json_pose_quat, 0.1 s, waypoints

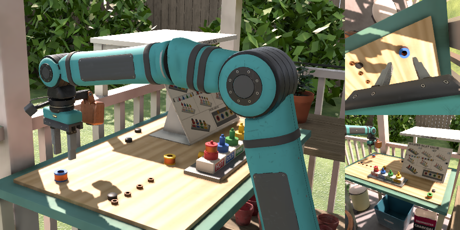R 712 291 91, -1 -1 -100, 94 33 -1, 54. Base. Camera -384 609 517, 83 -49 -27, -51 -86 2
{"arm": {"position": [0.712, 0.291, 0.091], "rotation": [0.002, -0.577, -0.817, 0.005], "gripper": 0.054}, "base": [0.000, 0.000, 0.000]}

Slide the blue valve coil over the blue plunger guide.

{"arm": {"position": [0.716, 0.304, 0.071], "rotation": [0.002, -0.580, -0.815, 0.001]}}
